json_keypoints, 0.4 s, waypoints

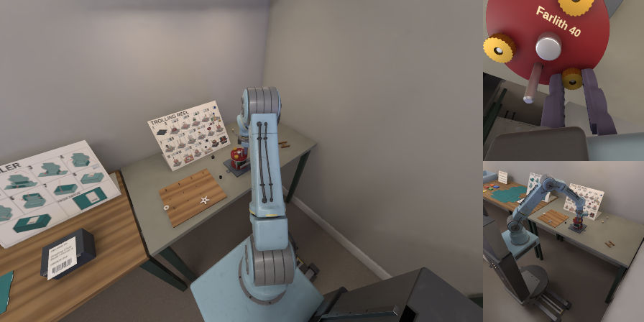R 533 -302 915, 1 0 -100, 66 -75 0, 18. Base. Camera 5 135 1512, 57 -44 -70, -61 -79 0
{"arm": {"points": [532.2, -302.6, 1034.8, 520.6, -288.2, 914.7, 545.8, -316.6, 914.9]}, "base": [0.0, 0.0, 0.000]}

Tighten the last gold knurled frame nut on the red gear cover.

{"arm": {"points": [541.5, -300.7, 1034.8, 544.1, -285.7, 914.8, 538.0, -315.6, 914.8]}, "base": [0.0, -0.1, 0.000]}
